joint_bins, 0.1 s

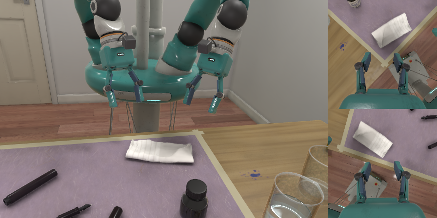R joints -25 37 104 -31 22 11, 544 26 108, 38 28 -88, 60 -80 0, 60. L joints 5 22 112 -4 23 -39, 538 211 109, 39 -26 -88, -55 -84 0, 60. Torso joints 440. Camera 1086 136 364, -89 -3 -45, -6 100 6

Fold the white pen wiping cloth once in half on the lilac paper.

done
